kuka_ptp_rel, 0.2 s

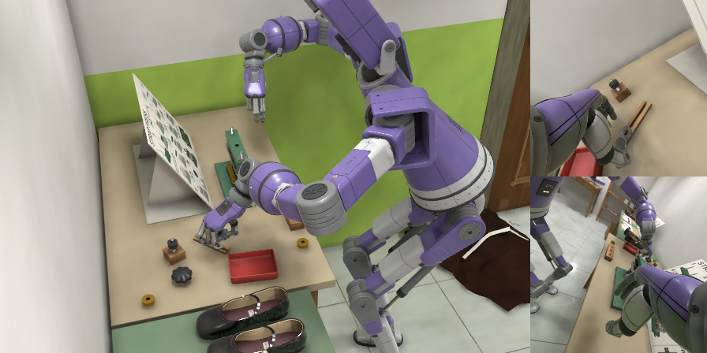R joints 104 72 -68 113 116 -74 -53, 420 -220 142, 0 0 -100, 0 100 0, 49, tips 15 15 124, 24 79 126, 7 79 126, -10 40 66. L joints 113 58 -102 119 37 -81 102, 521 251 27, 4 2 -100, -86 -51 -5, 23, tips 17 -21 107, 17 -73 108, 6 -43 74, -10 -40 66. Torso joints 365. Base. Camera 335 1490 1155, 4 -80 -59, -100 -2 -3

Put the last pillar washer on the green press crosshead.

R: PTP_REL {A1 -0.10, A2 0.04, A3 -0.05, A4 0.08, A5 -0.06, A6 0.11, A7 -0.01}
L: PTP_REL {A1 -0.10, A2 -0.93, A3 -2.08, A4 -1.19, A5 -1.08, A6 1.38, A7 1.46}
L: GRIP(20.1)
L: SET_thumb({thumb_x 0.5, thumb_y -3.4, thumb_z 0.0})
L: SET_index({index_x 0.0, index_y 2.5, index_z 0.1})
SET_torso({t1 0.8})
